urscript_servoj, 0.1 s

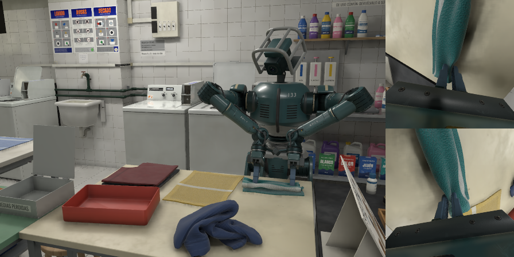R joints 107 14 -131 125 53 -64 35, 391 -67 847, 47 -1 -88, 88 -1 47, 10. L joints 104 21 -130 129 49 -67 33, 380 88 846, 46 0 -89, -89 -1 -46, 12. Torso joints 372. Base. Camera 1801 116 1397, -93 -31 -22, -31 95 -2
servoj([1.8662, 0.2425, -2.2900, 2.1824, 0.9278, -1.1140, 0.6042]) # right
rq_move(233) # right
servoj([1.8205, 0.3591, -2.2746, 2.2556, 0.8521, -1.1627, 0.5729]) # left
rq_move(228) # left
set_torso([0.372])
set_base([0.000, 0.000, 0.0000])

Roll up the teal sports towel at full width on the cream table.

servoj([1.8681, 0.2514, -2.2824, 2.1869, 0.9817, -1.0900, 0.5728]) # right
rq_move(243) # right
servoj([1.7916, 0.3969, -2.2351, 2.2472, 0.9083, -1.1659, 0.5071]) # left
rq_move(240) # left
set_base([0.000, 0.000, 0.0001])
